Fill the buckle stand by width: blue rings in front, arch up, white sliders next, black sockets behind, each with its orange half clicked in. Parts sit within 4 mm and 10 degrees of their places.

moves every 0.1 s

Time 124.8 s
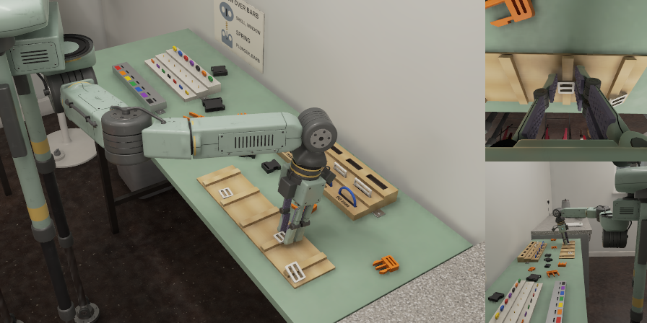C538 R521719478482598489555500416026e441659479

hold
hold
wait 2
R500492500501500498500
R500484502502502496500
R501480508505506491500
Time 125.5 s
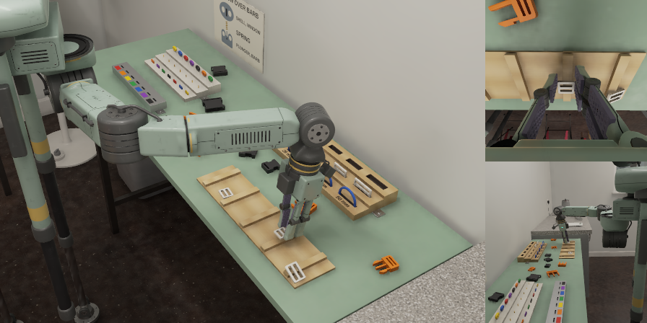C538 R521715479486599491553500415026e440658478

R502481516508510487500
R502484526509513483500
R503485535509515481500
R503487544509515480500
R504489551509514478500
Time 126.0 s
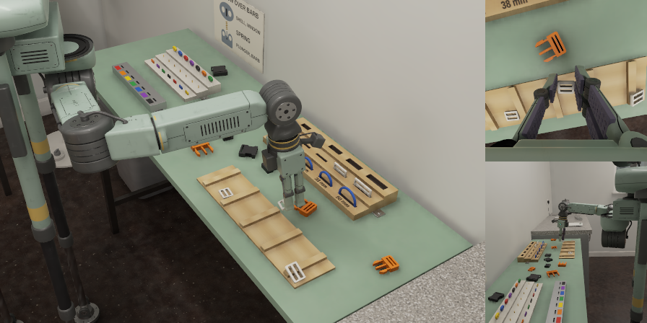C538 R522707495518598505531499405026e426658471

R504492555507512478500
R504494558506509477500
R504495558506506478500
R503497560506503477500
R504497559505500478500e497518496
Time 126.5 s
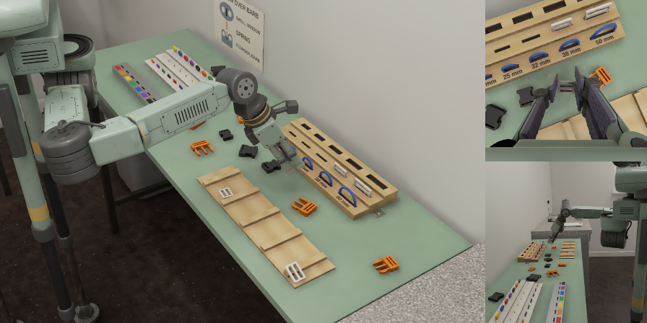C538 R524705525555583510519500402026e416661468

R504499560505497478500
R504500559506494478500
R503501559506491477500
R503502556507488477500
R502504552508486478500
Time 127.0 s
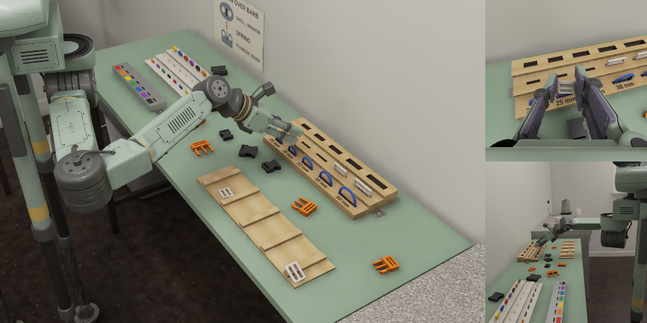C538 R526705554579554528533500405026e420678467

R502505544508485479500
R501506534508486482500e492552508
R501507524507489485500e489543507
R501508516506491488500
R501508509505493490500
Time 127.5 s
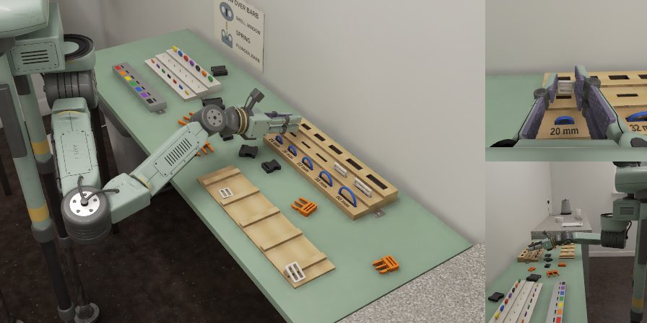C538 R526708569583527549551500414026e416703471

R500506504504496493500e487528508
R500503501503498496500
hold
hold
hold
R500501500
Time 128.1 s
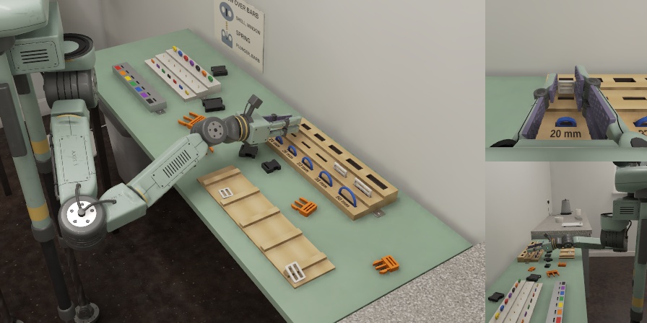C538 R526709569582521553554501416026e413711473

R500503500499500500500e499507503
R500505500e497512504
R500505499e497513505
R500505499e496511504
R500505500e497510505
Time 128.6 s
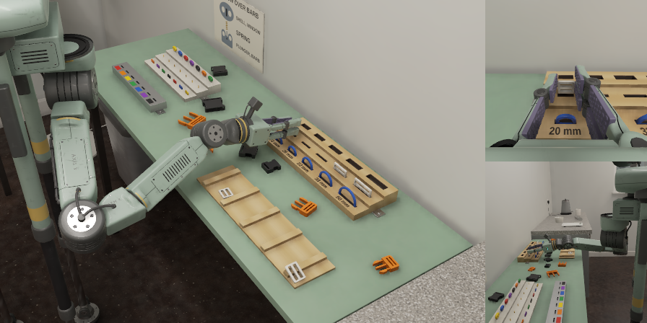C538 R526711569583521552554500416026e412716475

R500504500e497510505
R500504500e497511505
R500503500
R500503500
R500503500
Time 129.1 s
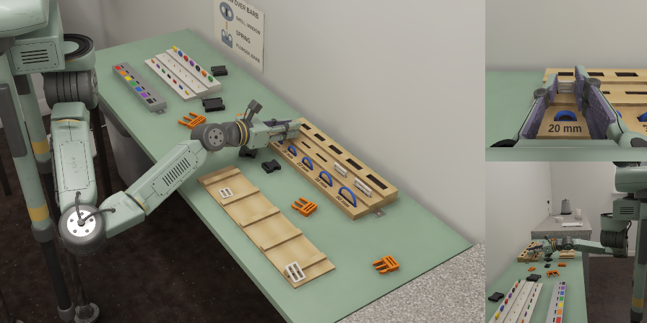C538 R526713569583521552554500416026e410719477

R500503500
hold
R500501500
hold
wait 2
R500500500500500500510
